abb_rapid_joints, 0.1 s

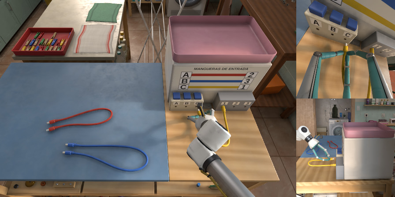R joints 83 109 -95 127 44 -43 150, 506 -614 41, 64 -23 -73, -33 -94 0, 7, tips 0 -14 197, 8 5 197, 1 6 195. Torso joints 260. Camera 90 -315 771, 61 -7 -79, -12 -99 0
MoveAbsJ [82.9,109.4,-95.0,127.3,44.2,-43.5,149.6], vmax, fine, tool0;
g_MoveTo 6.7;
Set_thumb [0.0,-13.5,197.3];
Set_index [7.7,5.4,197.2];
Set_middle [0.9,6.2,195.3];
Set_torso [259.7];

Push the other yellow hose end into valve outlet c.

MoveAbsJ [83.8,107.6,-95.2,129.3,40.5,-49.4,157.2], vmax, fine, tool0;
g_MoveTo 24.6;
Set_thumb [0.0,10.3,188.3];
Set_index [-18.7,-10.6,182.8];
Set_middle [21.8,-12.4,182.2];
